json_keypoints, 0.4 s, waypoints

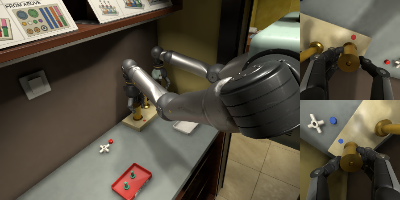R 716 -218 100, 0 -1 -100, 65 76 -1, 44, tips 0 -29 145, 23 24 146, 0 33 147, -23 24 146. L 694 16 103, -2 0 -100, -33 94 0, 45, tips 0 29 144, 23 -24 145, 0 -33 147, -23 -25 146. Base. Camera 13 564 664, 62 -60 -51, -73 -68 -9
{"right": {"points": [716.4, -216.4, 220.1, 695.2, -242.4, 100.5, 736.9, -193.3, 99.8], "thumb": [0.0, -28.9, 144.5], "index": [23.0, 24.3, 146.1], "middle": [0.0, 33.3, 147.1], "ring": [-23.0, 24.1, 145.8]}, "left": {"points": [695.9, 15.9, 222.8, 683.2, 46.3, 103.0, 704.7, -14.8, 102.7], "thumb": [0.0, 29.3, 144.5], "index": [23.0, -24.0, 145.3], "middle": [0.0, -33.2, 146.8], "ring": [-23.0, -24.6, 145.6]}, "base": [0.0, 0.0, 0.000]}

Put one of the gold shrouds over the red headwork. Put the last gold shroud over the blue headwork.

{"right": {"points": [717.9, -215.1, 210.2, 705.0, -239.5, 90.8, 729.0, -195.8, 89.7], "thumb": [0.0, -15.3, 140.8], "index": [23.0, 19.3, 145.1], "middle": [0.0, 16.3, 143.2], "ring": [-23.0, 19.9, 145.0]}, "left": {"points": [695.8, 16.7, 213.5, 680.7, 37.7, 93.7, 706.3, -5.1, 93.4], "thumb": [0.0, 16.0, 140.6], "index": [23.0, -21.0, 144.6], "middle": [0.0, -18.6, 143.8], "ring": [-23.0, -20.8, 144.7]}}
